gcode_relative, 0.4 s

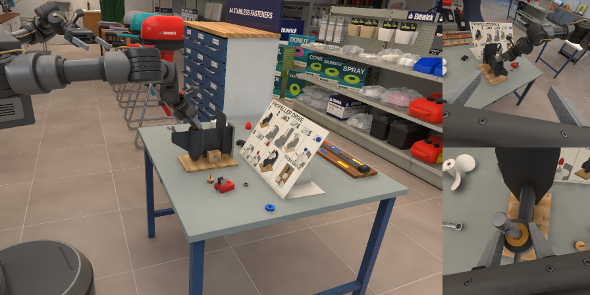R 703 -289 189, 62 3 -79, 5 -100 0, 41. L 443 57 469, 41 -84 -36, -89 -46 6, 110. Base. Camera -64 -1344 676, 60 69 -41, 77 -64 6

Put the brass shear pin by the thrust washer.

T1 G91 G1 X-2.9 Y-0.2 Z3.7 A0.0 B0.0 C-0.3 S51.7
